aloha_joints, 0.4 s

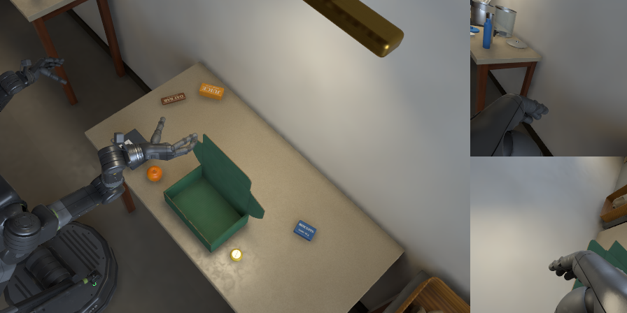R joints 65 -4 17 120 -19 -88 74, 560 -354 446, 97 23 -7, 23 -97 -3, 96, tips 15 -12 123, 21 106 124, 4 106 125, -13 107 122, -28 104 102. L joints 23 38 1 125 18 -81 96, 537 338 171, 71 -41 -57, -50 -87 0, 96, tips 15 12 123, 21 -106 124, 4 -106 125, -13 -107 122, -28 -104 102. Torso joints 248. Base. Camera 91 -941 1568, 40 30 -86, 68 -74 6
[0.405, 0.670, 0.012, 2.189, 0.306, -1.409, 1.682, 1.00, 0.015, 0.012, 0.123, 0.021, -0.106, 0.124, 0.004, -0.106, 0.125, -0.013, -0.107, 0.122, -0.028, -0.104, 0.102, 1.132, -0.062, 0.300, 2.090, -0.326, -1.529, 1.286, 1.00, 0.015, -0.012, 0.123, 0.021, 0.106, 0.124, 0.004, 0.106, 0.125, -0.013, 0.107, 0.122, -0.028, 0.104, 0.102, 0.248, 0.000, 0.000, 0.000]

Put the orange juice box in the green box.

[0.414, 0.668, 0.003, 2.192, 0.299, -1.418, 1.684, 1.00, 0.015, 0.012, 0.123, 0.021, -0.106, 0.124, 0.004, -0.106, 0.125, -0.013, -0.107, 0.122, -0.028, -0.104, 0.102, 1.131, -0.057, 0.311, 2.088, -0.316, -1.526, 1.283, 1.00, 0.015, -0.012, 0.123, 0.021, 0.106, 0.124, 0.004, 0.106, 0.125, -0.013, 0.107, 0.122, -0.028, 0.104, 0.102, 0.248, 0.037, -0.043, -0.097]
